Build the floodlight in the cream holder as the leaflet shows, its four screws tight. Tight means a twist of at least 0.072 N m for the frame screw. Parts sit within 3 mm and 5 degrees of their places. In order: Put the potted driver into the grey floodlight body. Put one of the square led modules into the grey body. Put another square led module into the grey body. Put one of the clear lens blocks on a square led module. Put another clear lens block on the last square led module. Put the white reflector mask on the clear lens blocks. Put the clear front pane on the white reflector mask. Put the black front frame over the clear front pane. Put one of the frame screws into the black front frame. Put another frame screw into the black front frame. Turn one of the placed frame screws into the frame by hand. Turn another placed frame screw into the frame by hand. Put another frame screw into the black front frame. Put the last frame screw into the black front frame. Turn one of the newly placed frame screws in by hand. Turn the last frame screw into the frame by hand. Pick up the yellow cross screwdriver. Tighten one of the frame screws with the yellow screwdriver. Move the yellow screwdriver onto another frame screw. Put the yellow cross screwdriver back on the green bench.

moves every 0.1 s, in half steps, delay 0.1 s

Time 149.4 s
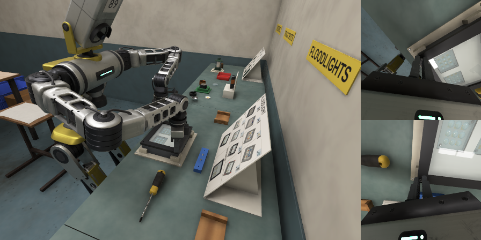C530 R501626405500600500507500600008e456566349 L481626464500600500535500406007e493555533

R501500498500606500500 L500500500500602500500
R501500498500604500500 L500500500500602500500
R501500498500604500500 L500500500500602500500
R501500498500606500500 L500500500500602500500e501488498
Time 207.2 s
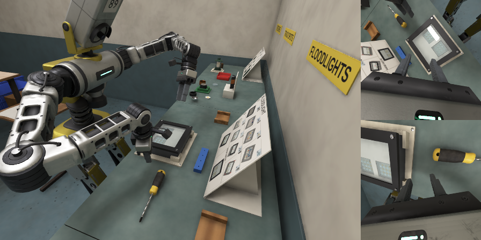C530 R476622390508596527510526404046e421574324 L504585442480587455462535586050e489538534

R507502477504468489500 L490470493497472522500
R507502477504468487500 L490470493497472522500
R509502478504466487500 L488472492497472522500
R509502478502466486500 L488472492497474522500
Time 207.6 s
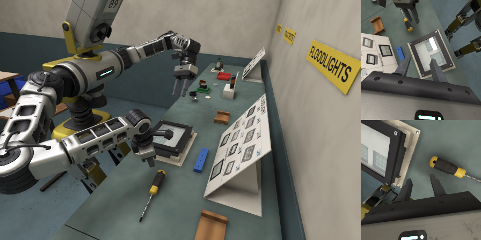C530 R477623385509594532536527411046e417573322 L501579440476582449439528574050e488537536

R509502478502466488500 L490470493497474522500
R507502477502468488500 L490470493497472522500e491490510
R507502477502468486500 L491474495497474522500e491490508
R509500478503468484500 L493478496498478518500e491492508
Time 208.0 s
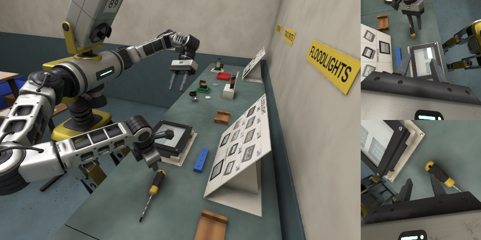C530 R480623380509593536560524423046e414573321 L498572438474577442421518558050e486535537

R509500478503468484500e489494496 L495484496498486512500
R509502478503468484500e490494497 L495490496499492508500
R509502478502470482500 L499496497499496504500
R509502478502470482500
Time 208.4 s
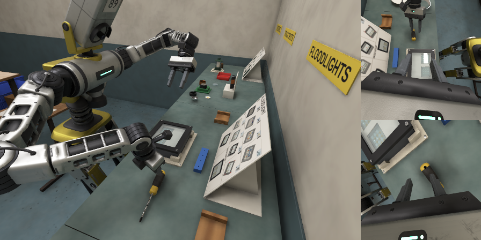C530 R482623375511590541579517441046e411572320 L497568437474573438413509548050e485534539

R509502478503468484500 L500500500
R509502480503470484500
R506502481502472486500
R506500481502474488500
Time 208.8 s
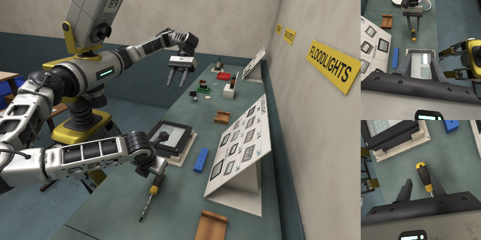C530 R484624371512588546592507462046e409572320 L497568437474573437412509547050e485534539

R506500487501482490500
R502502494500490494500
hold
R501500498
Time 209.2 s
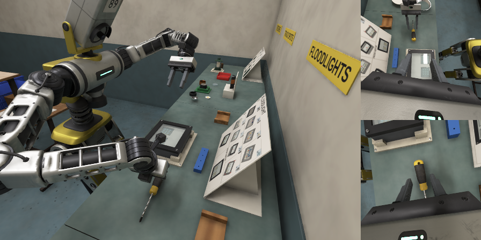C530 R485624368512587548597500476046e409573320 L497568437474573437412509547050e485534539

R501500498500500500500
hold
hold
R499510502
